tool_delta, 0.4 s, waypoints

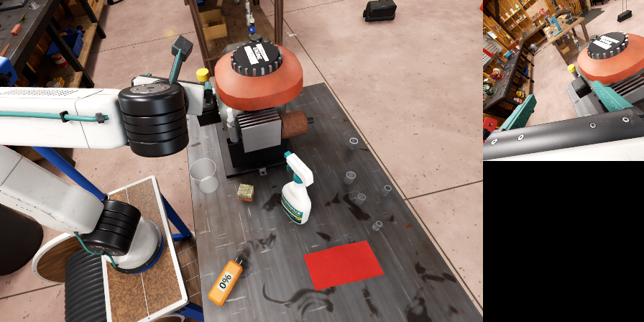R -165 311 436, -14 41 90, 96 29 1, 110. Camera 795, -9 81 59, 99 11 0

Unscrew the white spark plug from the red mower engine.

R481517514466467517500
